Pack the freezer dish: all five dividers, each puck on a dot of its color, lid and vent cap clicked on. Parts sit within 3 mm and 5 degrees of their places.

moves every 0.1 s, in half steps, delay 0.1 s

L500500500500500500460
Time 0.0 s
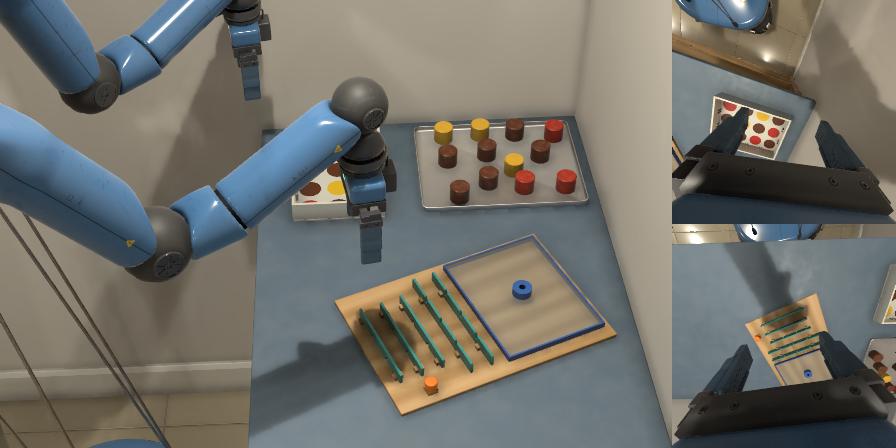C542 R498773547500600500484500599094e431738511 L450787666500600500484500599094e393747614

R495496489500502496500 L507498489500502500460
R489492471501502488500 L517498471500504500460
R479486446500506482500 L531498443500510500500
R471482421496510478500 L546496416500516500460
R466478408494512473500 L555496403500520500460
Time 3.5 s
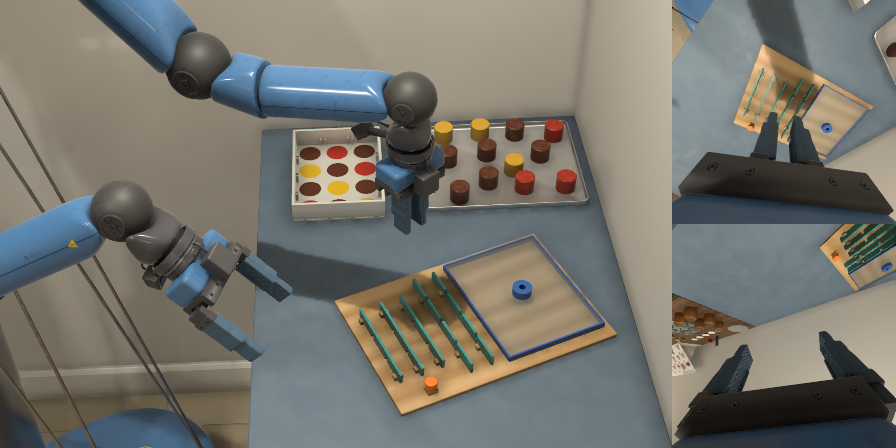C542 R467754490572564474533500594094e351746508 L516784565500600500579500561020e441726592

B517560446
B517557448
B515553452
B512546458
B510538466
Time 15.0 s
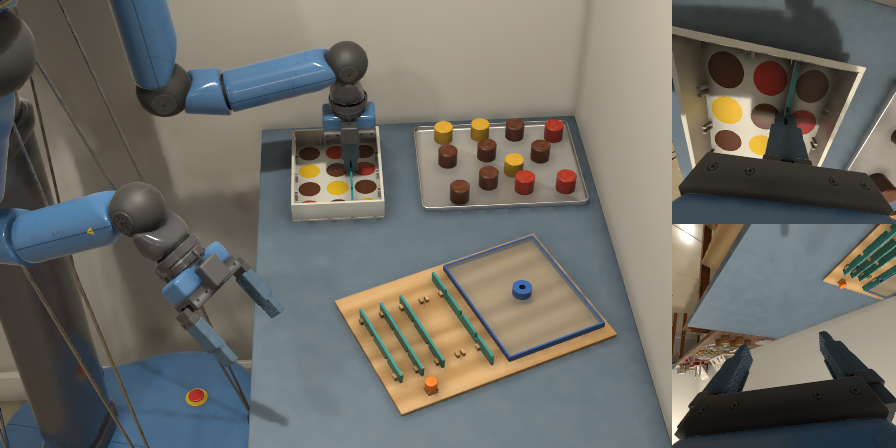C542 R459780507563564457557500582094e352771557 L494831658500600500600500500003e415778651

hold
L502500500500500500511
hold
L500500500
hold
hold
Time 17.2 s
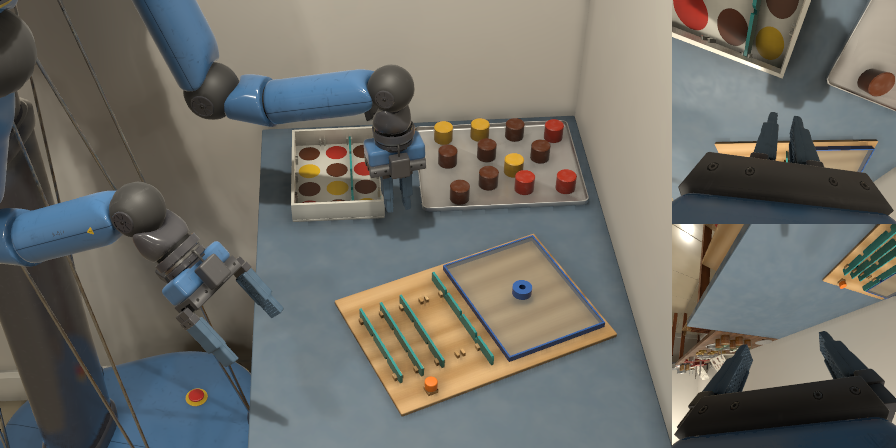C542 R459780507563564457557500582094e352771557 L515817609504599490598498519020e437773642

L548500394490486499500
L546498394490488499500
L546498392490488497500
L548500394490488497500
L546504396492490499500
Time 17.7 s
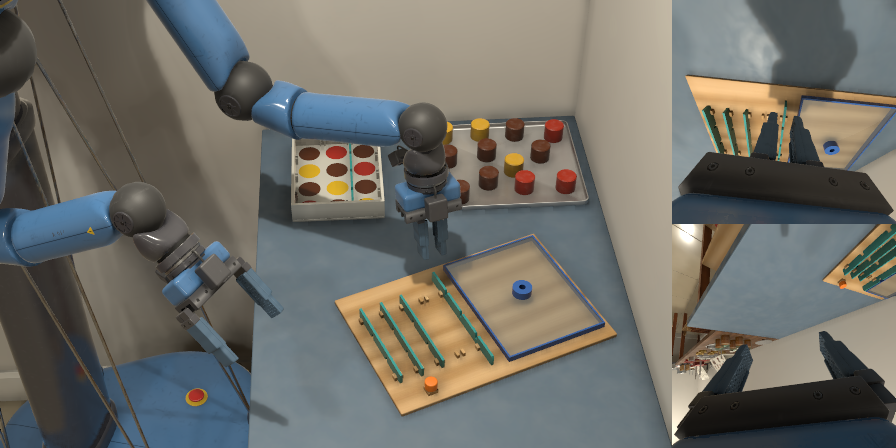C542 R459780507563564457557500582094e352771557 L527817579507598482595499531020e451765629

L541514405492492499500
L536524421494492497500
L523528452
L510526479498498500500
L504518496
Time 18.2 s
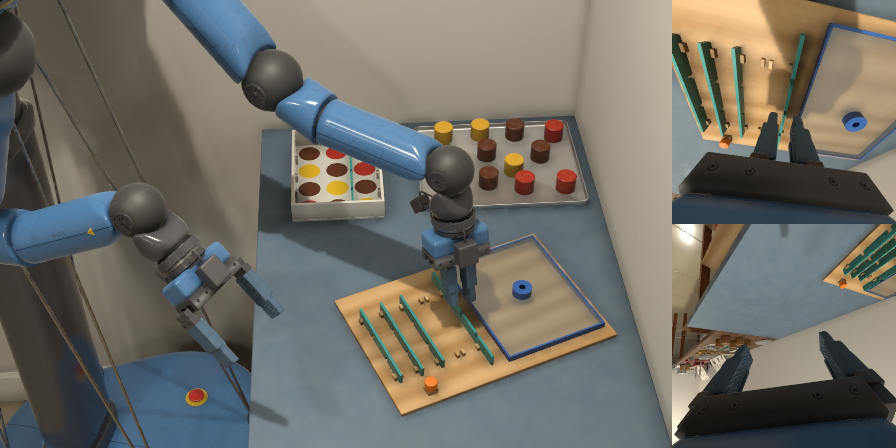C542 R460780506563564457557500582094e352771557 L536822559509597479593500537020e464750615

hold
hold
hold
hold
L500514502
L500528502498500498500
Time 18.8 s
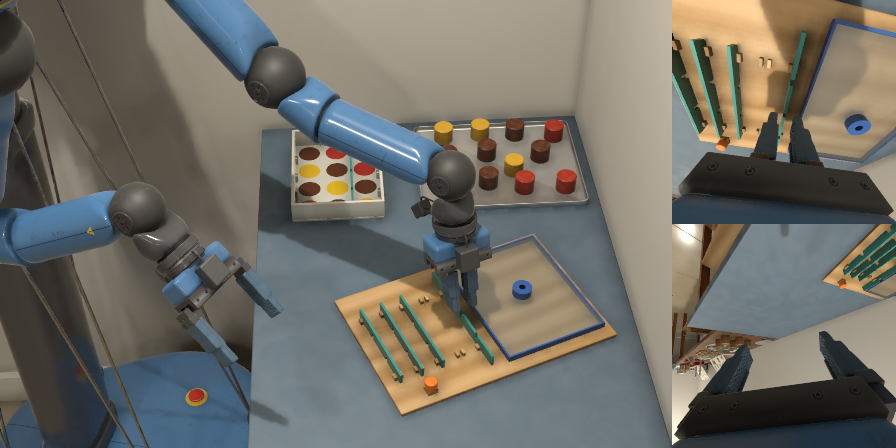C542 R459780507563564457557500582094e352771557 L536824559509597478593500537020e466748614

L500530500
L500524500
L502512500
hold
hold
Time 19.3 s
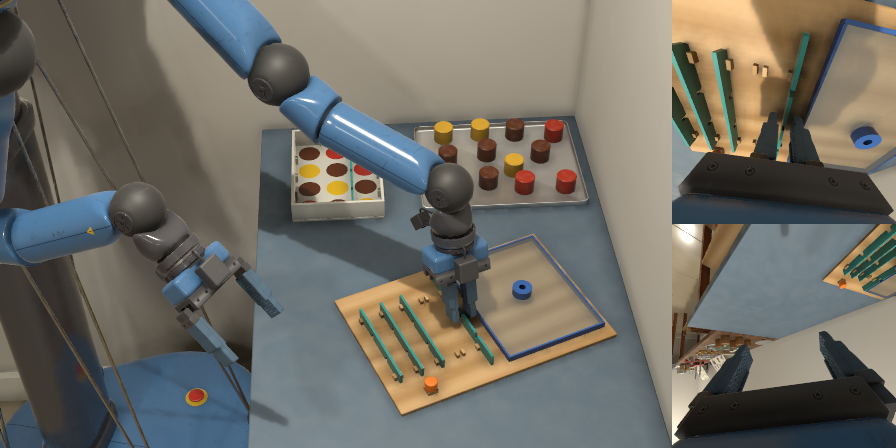C542 R459780507563564457557500582094e352771557 L536830559509597477593500537020e468746613

L498500500500500500480
hold
hold
hold
hold
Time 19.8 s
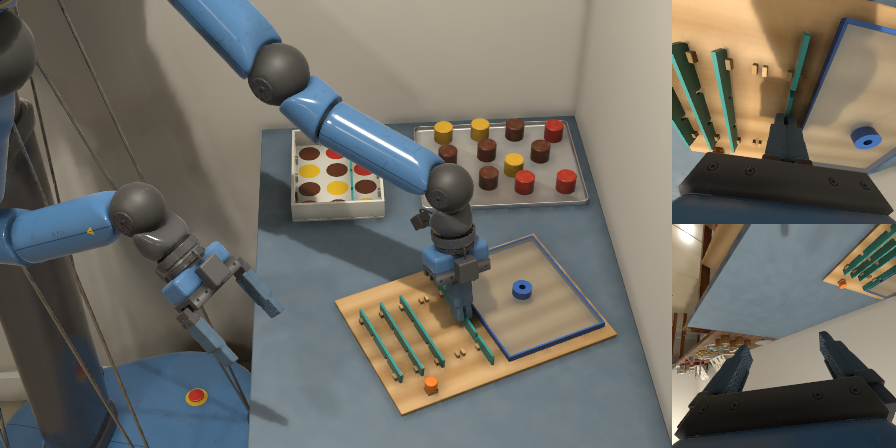C542 R459780507563564457557500582094e352771557 L536830559509597477593500537004e467746613

hold
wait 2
L500478500
L500454502500498500500
L491436515502486502500
L479434532503472506500
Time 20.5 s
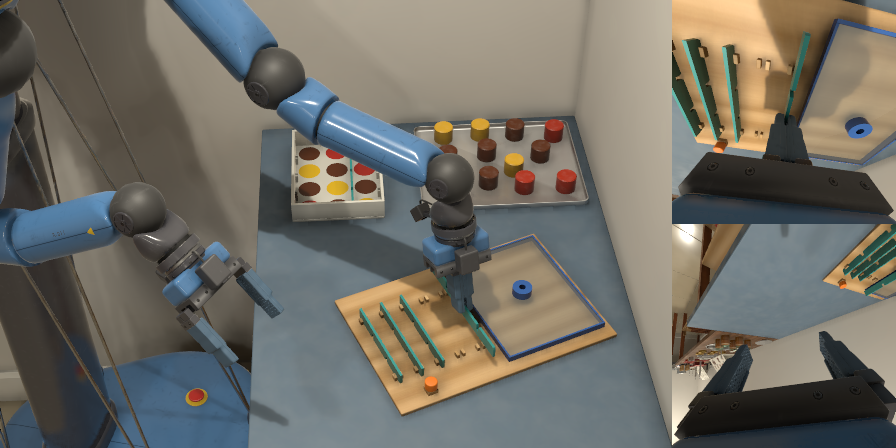C542 R460780507563564457557500582094e352771557 L536824559510597478592500539003e465749614

L467454553503460508500
L460478567501452508500
L457494570501448508500
L460500567503446506500
L462502565503446506500
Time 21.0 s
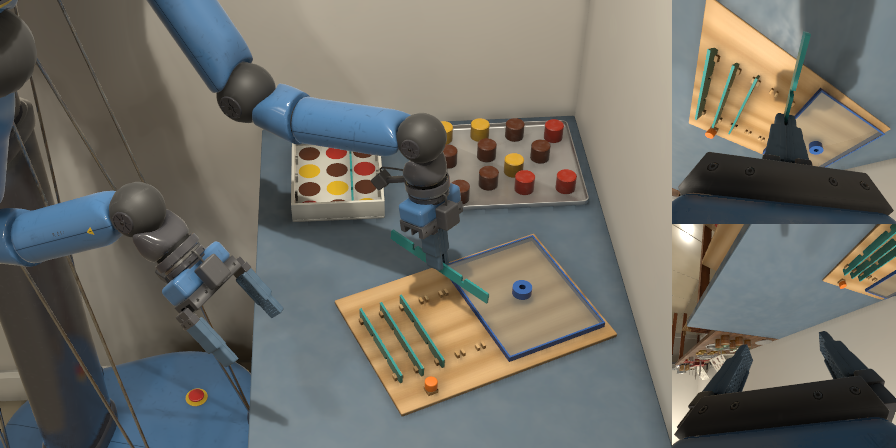C542 R459780507563564457557500582094e352771557 L527815575512598484568504573003e453763624

L462500561503446506500
L464500559503446506500
L464502559502446504500
L465500557502444502500
L467500555502444502500
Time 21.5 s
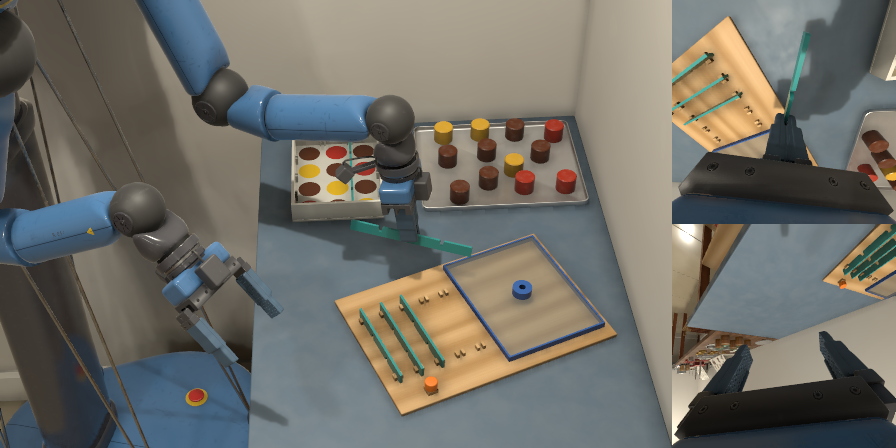C542 R459780507563564457557500582094e352771557 L517815592513599492522505597003e441770633

L467500555502446502500
L467500555502446500500
L467500553502444498500
L469500553500444498500
L467500555500446498500
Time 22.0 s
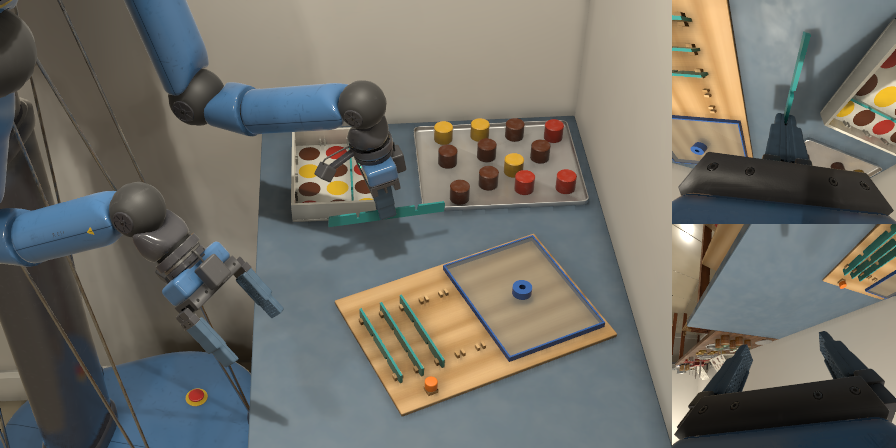C542 R459780507563564457557500582094e352771557 L508815607515599501470504595003e430775640

L467500555500446496500
L467498555501446494500
L467498557501446494500
L465500557501446494500
L464500559499446494500
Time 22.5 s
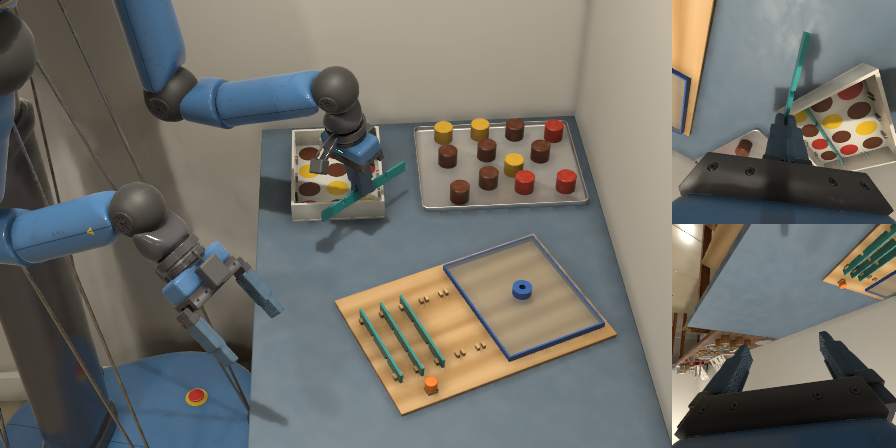C542 R459780507563564457557500582094e352771557 L499815622517598509427507568003e418777647

L462498561499446492500
L460498565499448490500
L457500568499450490500
L455504574501452492500
L457510568501456492500
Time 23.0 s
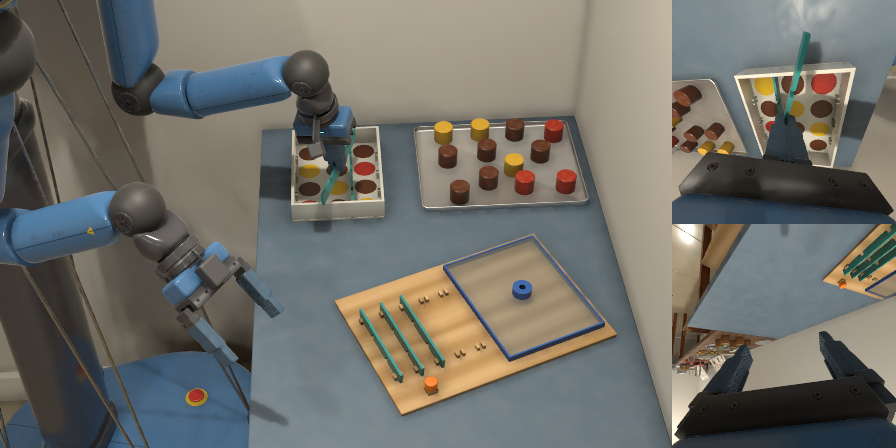C542 R459780507563564457557500582094e352771557 L488815640519597517404515524003e404777652

L465518555499460490500
L479522534499474492500
L490522517500488498500
L497514506
hold
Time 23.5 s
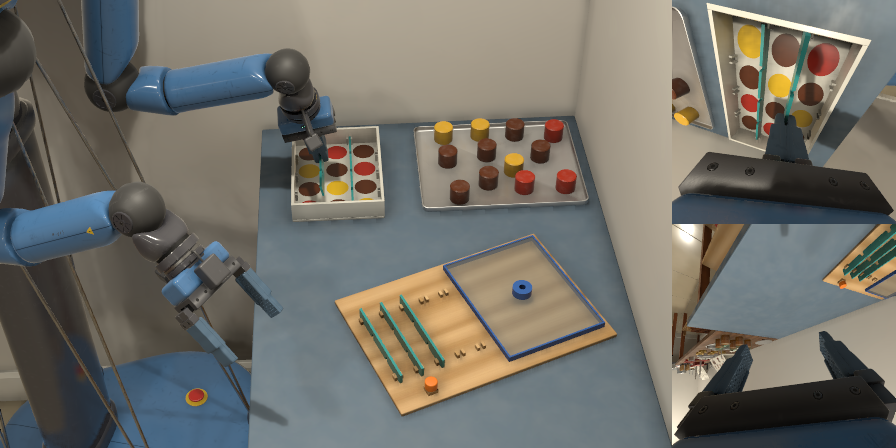C542 R459780507563564457557500582094e352771557 L481820651519596521402520499003e392776654

hold
hold
hold
L500502500500500498500
L500508500
L498510500
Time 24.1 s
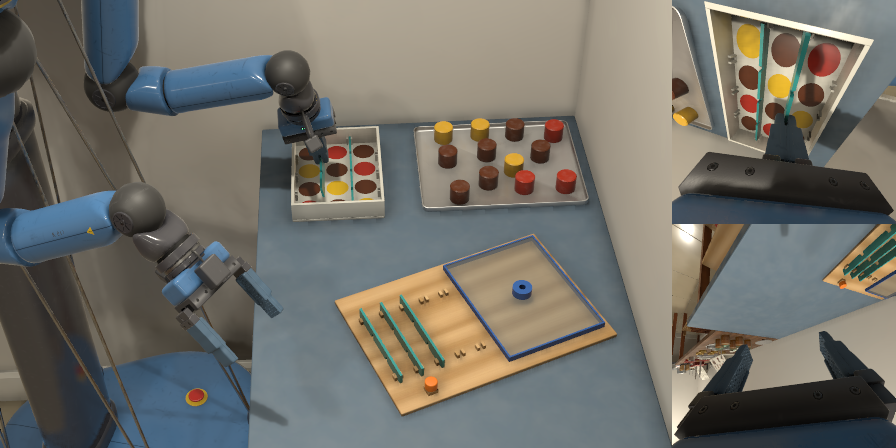C542 R459780507563564457557500582094e352771557 L481820651520596521402521499003e392776654

L500506502
L500506502502500500500
L500508502506500501500
L500510500506500499500
L500510500
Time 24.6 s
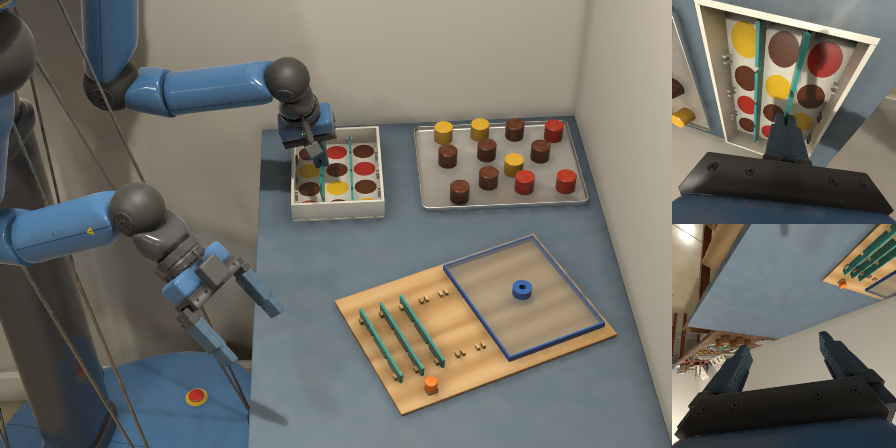C542 R459780507563564457557500582094e352771557 L481823651520595524402521500003e392776654

L498512500500500500500
L498512500
L500510500
L500510500
L500510500
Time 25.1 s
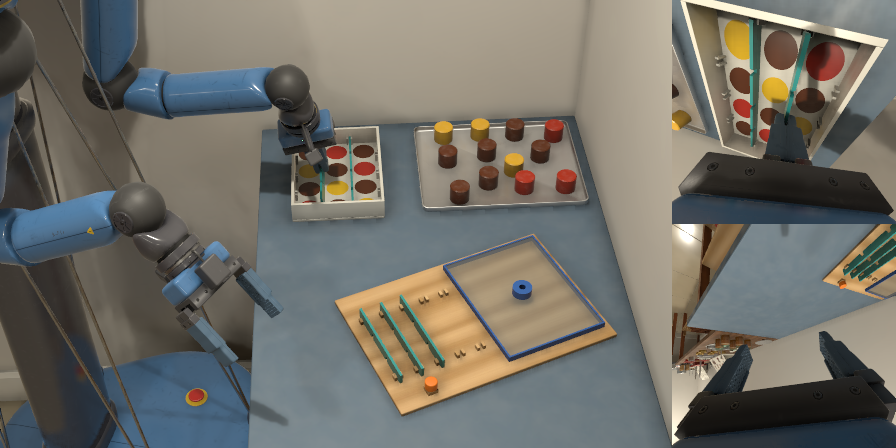C542 R459780507563564457557500582094e352771557 L481826651520595524402521500003e391776654

L498508500
L496504500
L496504500
L496504500498500504500
L498504500499500512500
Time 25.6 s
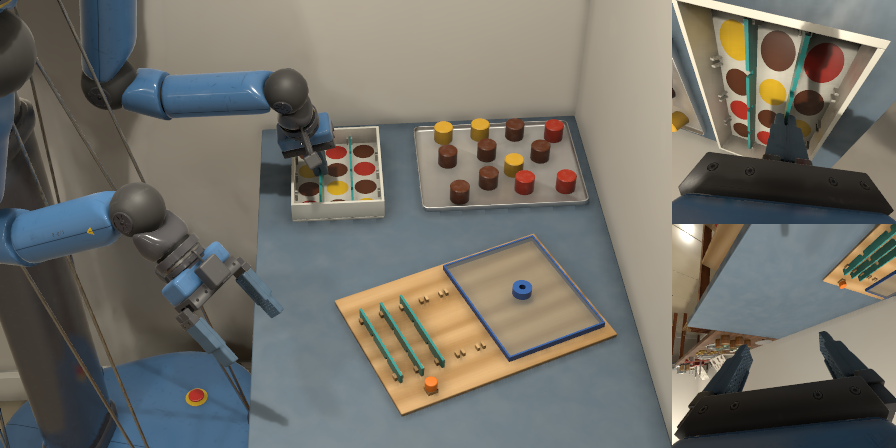C542 R459780507563564457557500582094e352771557 L480827651521595524402521500003e391775655

L500506500500500520500
L502508500500500524500
L502508500500500524500
L502506500500500518500
L502508500
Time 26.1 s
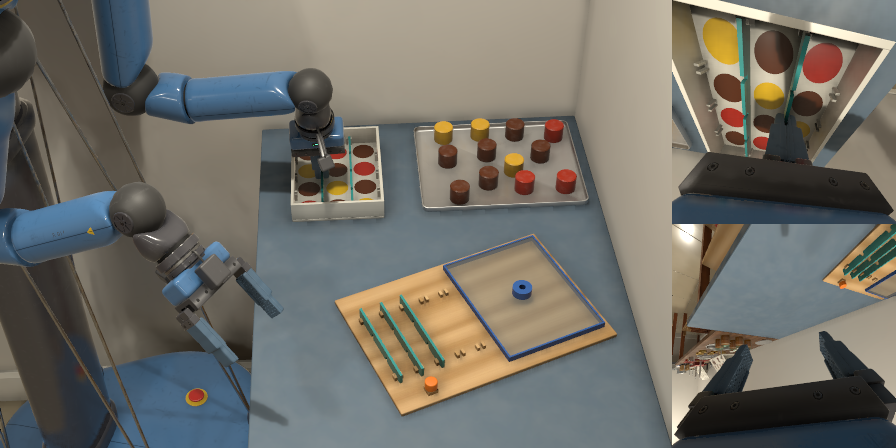C542 R459780507563564457557500582094e352771557 L481829651502597524400502500003e400777652

L502510500500500502500
L500506500
hold
hold
L500502500500500500511
hold
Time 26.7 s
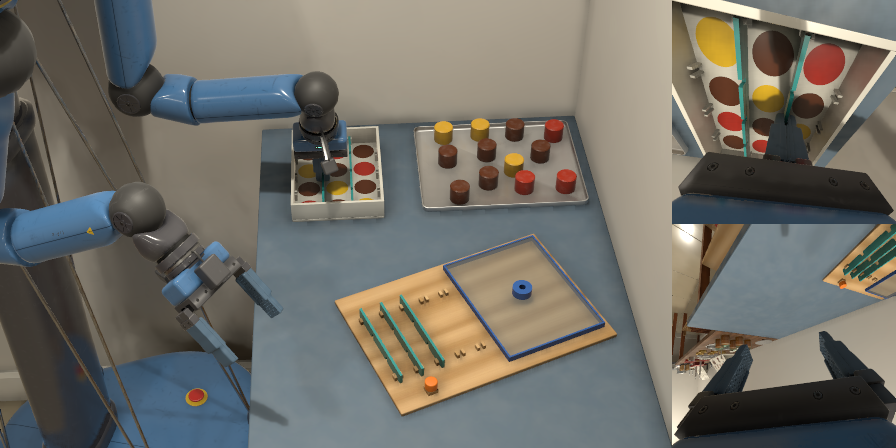C542 R459780507563564457557500582094e352771557 L481831651500597525400500500003e403777652

hold
hold
hold
hold
L500476500
L500454496498502500500
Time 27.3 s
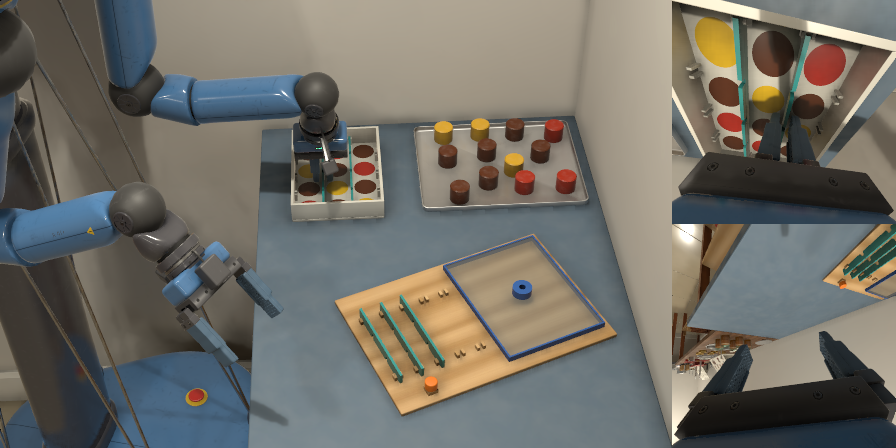C542 R459780507563564457557500582094e352771557 L481831651500597525400500500014e403777652

L504440480498514504500
L510438461497530508500
L514458439497540510500
L517484423497546512506
L517496421495550512500
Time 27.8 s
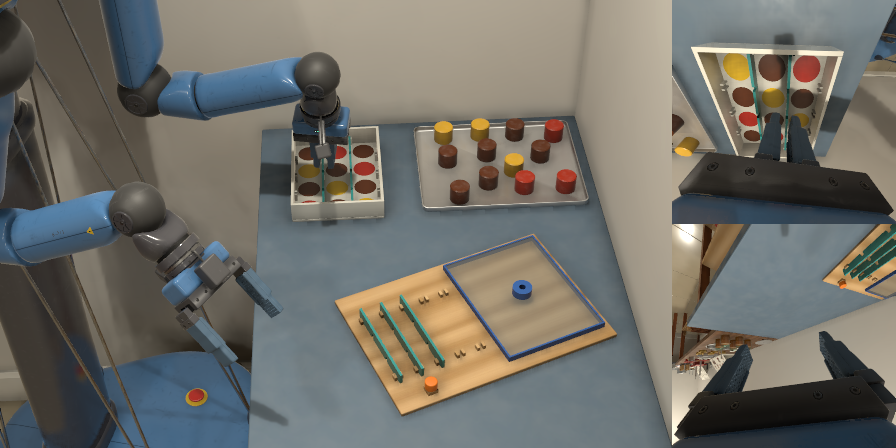C542 R459780507563564457557500582094e352771557 L483817643500597523402496519014e407778651

L517498423495550512500
L515500427495552510500
L514502431493552509500
L514502433493552509500
L514500433493554509500
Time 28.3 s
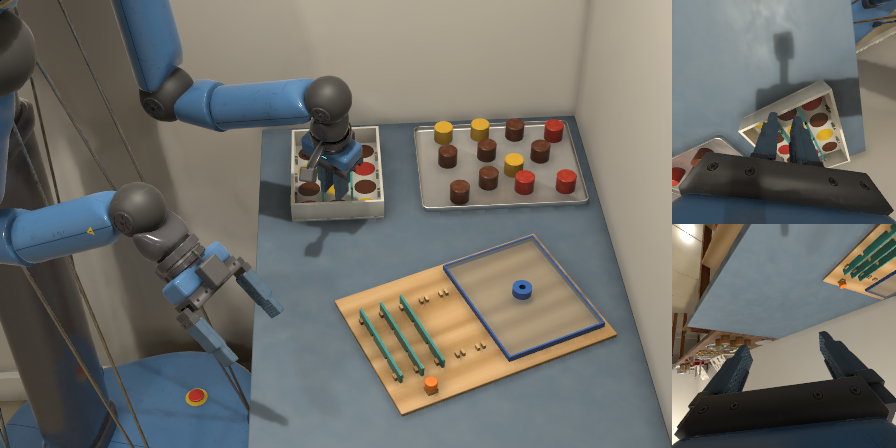C542 R459780507563564457557500582094e352771557 L487817622500598519423488563020e417777646

L514500435495554510500
L514500437495554510500
L514500437493554507500
L514500439493554507500
L512500439493554507500
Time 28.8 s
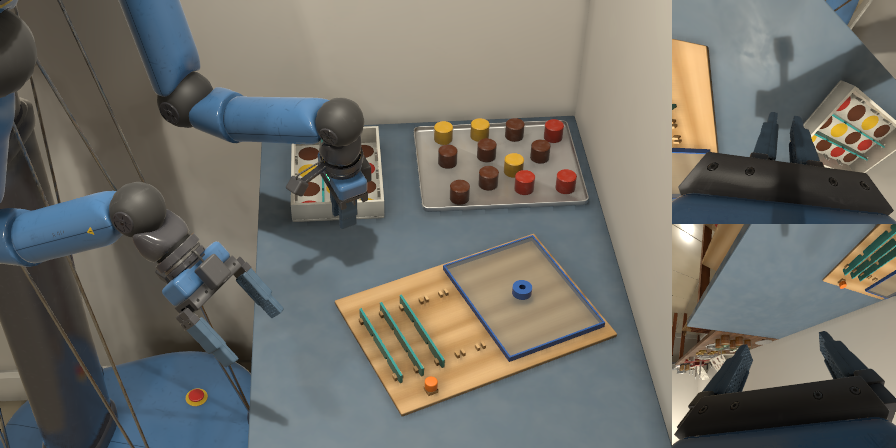C542 R459780507563564457557500582094e352771557 L491817604500599514466487593020e426776640

L514500439495552506500
L514500437495554506500
L514498435493554505500
L514498435494554503500
L514500435494554503500
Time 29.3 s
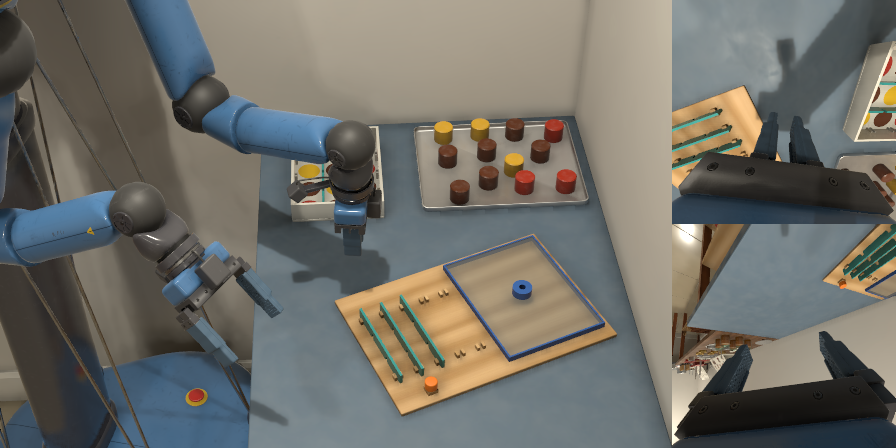C542 R459780507563564457557500582094e352771557 L494817587499600509518491598020e433772631

L512500435494554503500
L514500433494554503500
L515500429496552504500
L515500423496550502500
L518502417494550501500
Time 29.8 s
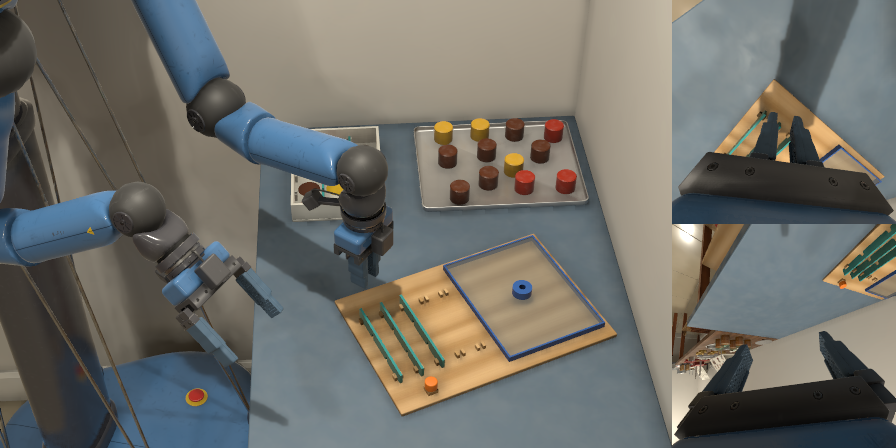C542 R459780507563564457557500582094e352771557 L498818568499600505564497577020e441767620

L518506415494548501500
L517514425496546500500
L514522441496542500500
L507526465496526500500
L503526484
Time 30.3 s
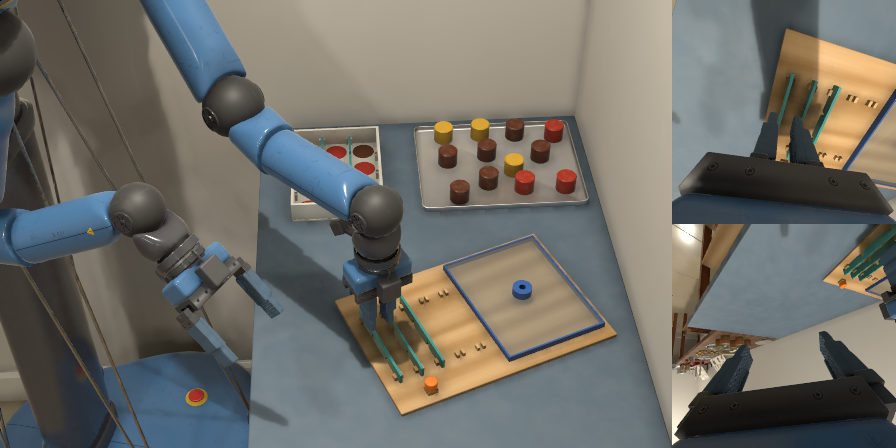C542 R459780507563564457557500582094e352771557 L503821548499600501591500541020e450755606

L500516496498502500500
hold
hold
hold
hold
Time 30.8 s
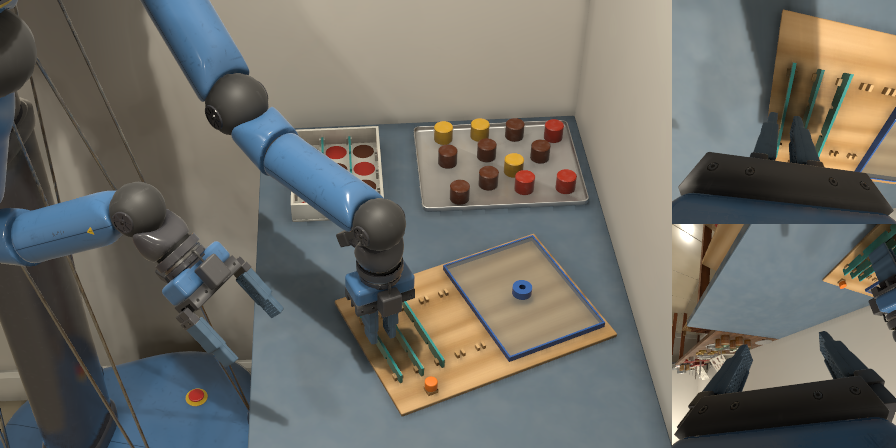C542 R459780507563564457557500582094e352771557 L503825545499600500593501537020e451754604

L500514500500498498500
L500528498
L500528498
L500522500
L500514502
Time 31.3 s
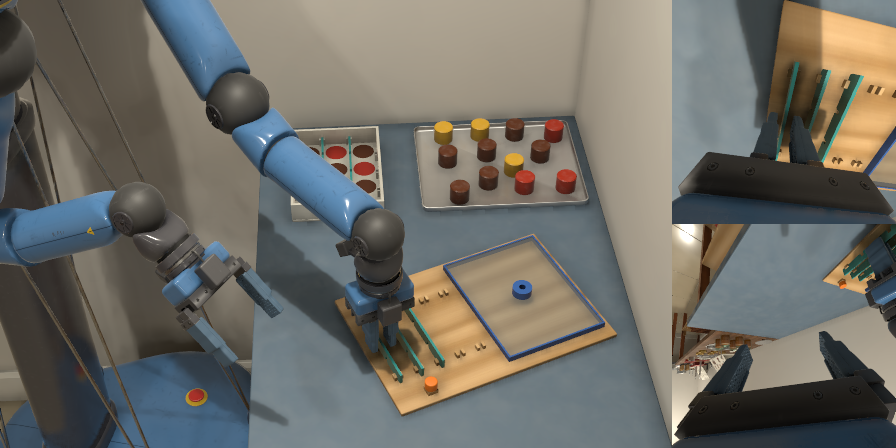C542 R459780507563564457557500582094e352771557 L503830545500600500593500538020e451753603

hold
hold
L500498500500500500480
hold
hold
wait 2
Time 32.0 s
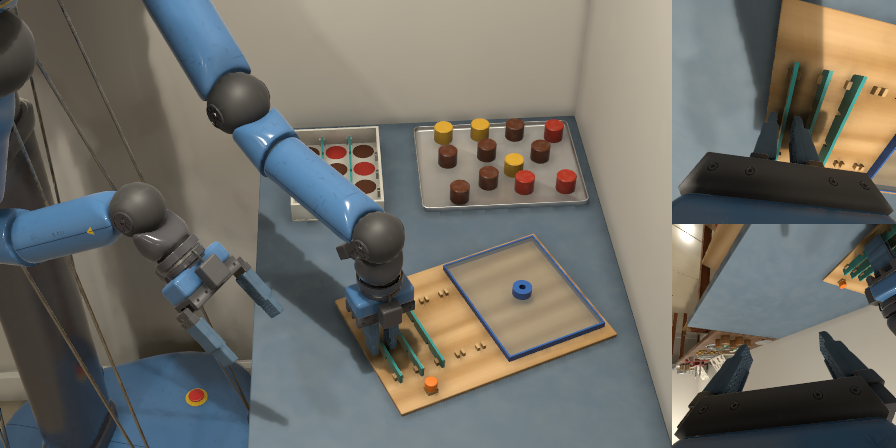C542 R459780507563564457557500582094e352771557 L503831545500600500593500538018e452752603

hold
hold
hold
L500480500
L500456504500498500500
L496436522500492500500
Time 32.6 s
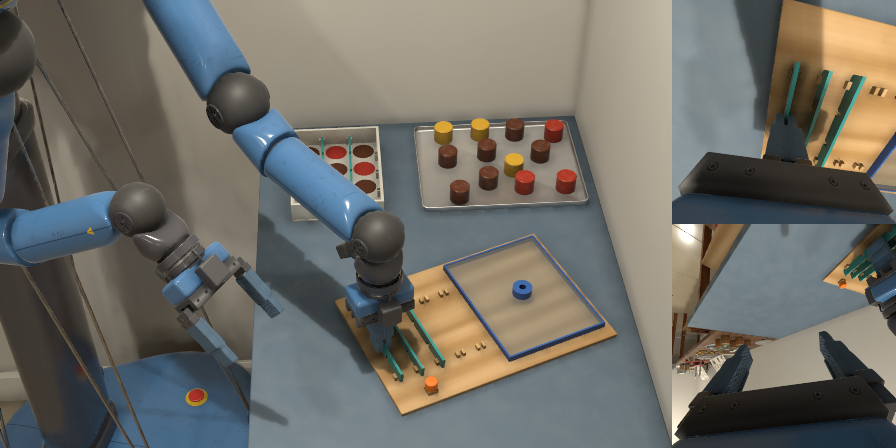C542 R459780507563564457557500582094e352771557 L503829545500600500593500538003e451753604

L492428545498484502500
L485450575496474502500
L483480597496468502500
L482496605496466504500
L482500603494462503500
